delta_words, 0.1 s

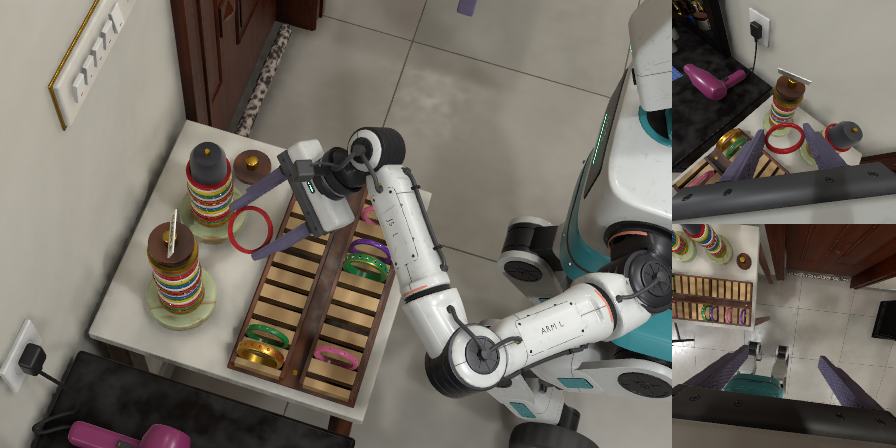R 284 1134 1013, 0 100 0, 33 0 94, 128. L -48 1313 663, -66 75 -9, -44 -28 86, 70. Base. Camera 1531, 5 89 46, 100 -6 0

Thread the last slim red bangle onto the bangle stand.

R right 0 tipaway 0 L left 25 up 17 away 46 tipnear 8 cw 7 tipleft 11 close 9 B500500500
